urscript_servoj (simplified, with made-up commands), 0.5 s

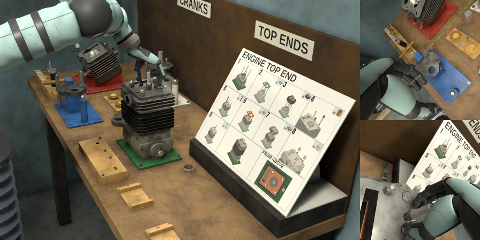R joints 112 37 -98 87 105 -100 141, 580 -74 1009, 0 -1 -100, 82 -57 1, 32, tips 15 14 104, 20 59 105, 6 59 105. L joints 119 73 -104 112 -106 104 -67, 456 231 1046, -1 -42 -91, 0 -91 42, 32, tips 13 -16 105, 20 -61 105, 5 -62 105. Torso joints 239. Base. Camera 96 -1165 1477, 42 79 -44, 89 -46 2
right: servoj([1.9617, 0.6464, -1.7157, 1.5245, 1.8299, -1.7401, 2.4596])
right: rq_move(154)
right: set_thumb([0.015, 0.014, 0.104])
right: set_index([0.020, 0.059, 0.105])
right: set_middle([0.006, 0.059, 0.105])
left: servoj([2.0841, 1.2804, -1.8144, 1.9497, -1.8585, 1.8131, -1.1678])
left: rq_move(152)
left: set_thumb([0.013, -0.016, 0.105])
left: set_index([0.020, -0.061, 0.105])
left: set_middle([0.005, -0.062, 0.105])
set_torso([0.239])
set_base([0.000, 0.000, 0.0000])

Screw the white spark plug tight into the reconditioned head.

right: servoj([1.8921, 0.7221, -1.6243, 1.6106, 1.6601, -1.5964, 2.1630])
right: rq_move(170)
right: set_thumb([0.013, 0.020, 0.104])
left: servoj([2.0850, 1.2781, -1.8138, 1.9498, -1.8584, 1.8143, -1.1659])
left: set_thumb([0.012, -0.016, 0.105])
left: set_index([0.020, -0.061, 0.106])
set_base([0.000, 0.000, -0.0001])
